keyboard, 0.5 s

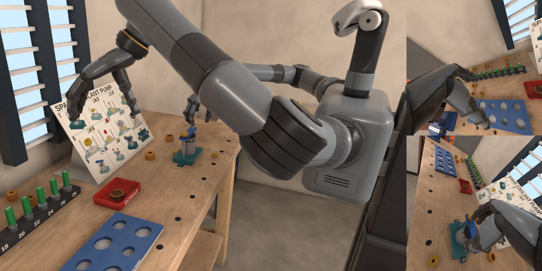R 4 418 1088, -1 100 0, -86 -1 -51, 52, tips 17 13 124, 27 81 125, 6 80 124, -13 40 67. L -196 215 600, 0 100 0, 98 0 19, 96, tips 17 13 122, 29 -106 123, 6 -107 125, -18 -107 121. Base. Camera 588, 2 41 91, 100 -5 0

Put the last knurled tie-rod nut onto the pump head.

R> d62 f82 w13 q12 x4 thumb 0 2 0 middle 0 -1 0 ring 0 0 -2
